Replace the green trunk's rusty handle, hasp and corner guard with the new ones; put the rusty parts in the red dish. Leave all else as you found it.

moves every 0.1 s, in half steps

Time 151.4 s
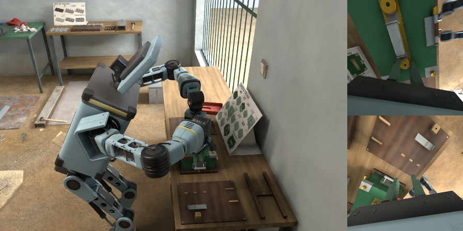C531 R531732525500600500436500424033e486677463 L531743603500600500412500548024e501678674

L498502498500610500500
L498502498500610502500e500504502
L498502498500610502500
L498502498500612502500
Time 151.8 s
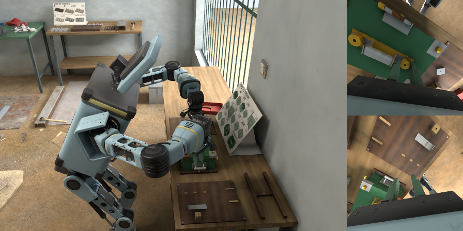C531 R531732525500600500436500424033e486676463 L531743603500600500476501597024e501680674

L498502498500612502500
L498502498502610502500
L498502498502612500500e500502500
L498502498500612500500
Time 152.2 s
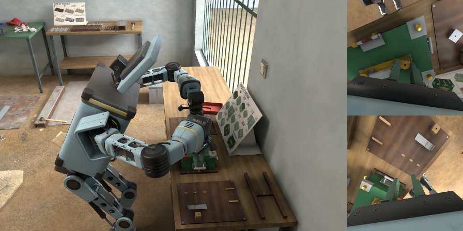C531 R531732525500600500436500424033e486676463 L531743603500600500556500583024e502682674

L498502498500604502510
L498502498500564502509
L500502498500522500500
hold
